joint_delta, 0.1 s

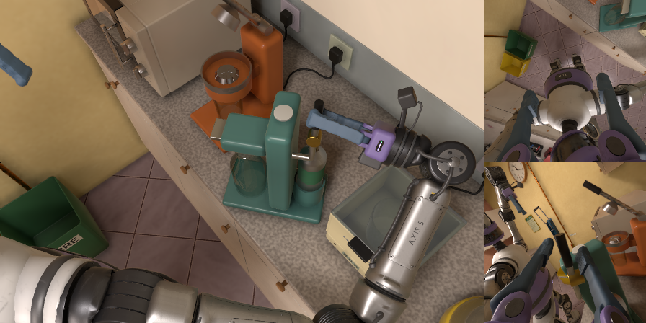R joints -13 74 43 79 -18 93 -21, 376 -523 385, 33 94 6, 70 -20 -69, 40. L joints 163 -7 -114 56 -14 110 -120, 304 -52 553, 0 0 -100, 0 -100 0, 100. Torso joints 289. Camera -29 -489 945, 48 13 -87, 12 -99 -9

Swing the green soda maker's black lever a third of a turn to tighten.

R494497510504497494521504 L500499500500500500500500
